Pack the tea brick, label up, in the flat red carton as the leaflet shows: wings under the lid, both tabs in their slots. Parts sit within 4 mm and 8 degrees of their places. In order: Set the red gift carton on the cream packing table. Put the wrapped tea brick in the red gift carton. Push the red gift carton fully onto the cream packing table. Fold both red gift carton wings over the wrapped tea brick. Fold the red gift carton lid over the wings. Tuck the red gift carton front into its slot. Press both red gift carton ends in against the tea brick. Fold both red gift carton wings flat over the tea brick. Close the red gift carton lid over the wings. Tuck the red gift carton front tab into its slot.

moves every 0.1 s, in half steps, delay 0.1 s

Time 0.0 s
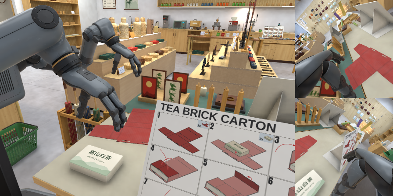C524 R470559354501600500597499476096t517487622i529606624m506607625r482607621e389538296 L475560461501600500403501524096t517513622i529394623m506393625r482393621e400570515

hold
R500496500 L500496500
R500488500e500488500 L500488500e500488500
R500478500e500478500 L500478500e498478501
R498468501e500466500 L498468501e498468501
R498460501e500462500 L498460501e502462499
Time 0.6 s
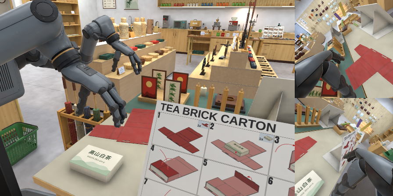C524 R470555354501600500597499476096t517487622i529606624m506607625r482607621e390534296 L475556461501600500403501524096t517513622i529394623m506393625r482393621e400565515

R500448500e501456502 L500450500e506454500
R500454500e501458502 L500454500e504458499
R499458498e500460500 L500458500e502460499
R500462500e500462500 L500460500e500460500
R500462500e500462500 L500460500e500460500
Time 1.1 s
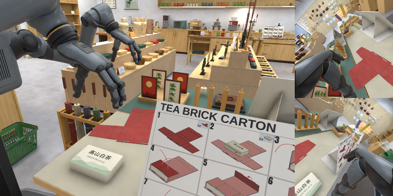C524 R470543354501600500597499476096t517487622i529606623m506607625r482607621e390524296 L475544461501600500403501524096t517513622i529394623m506393625r482393621e401556515

R500460500e500460500 L499460498e500460500
R500460500e500460500 L499462498e500460500
R500464500e499462498 L498464501e498462501
R498462501e500462500 L498460501e500462500
R498462501e500462500 L500460500e500462500
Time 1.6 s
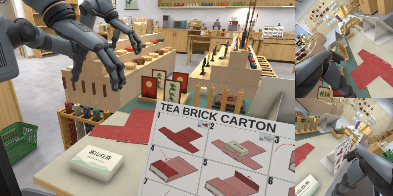C524 R470532354501600500597499476096t517487622i529606623m506607625r482607621e390512296 L475532461501600500403501524096t517513622i529394623m506393625r482393621e401543515

R500460500e500460500 L500460500e500460500
R500460500e500460500 L500460500e500462500
R500462500e500462500 L500462500e500462500
R499464498e500464500 L500464500e498464501
R500462500e500462500 L500462500e500462500
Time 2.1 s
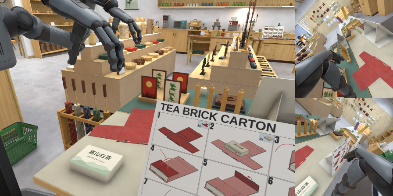C524 R470521354501600500597499476096t517487622i529606623m506607625r482607621e390501296 L475522461501600500403501524096t517513622i529394623m506393625r482393621e401532515

R500460500e500462500 L500462500e500462500
R500462500e500462500 L500462500e500462500
R500462500e500462500 L500462500e500462500
R498466501e499464498 L500466500e498464501
R498476501e497468499 L498476501e494470500
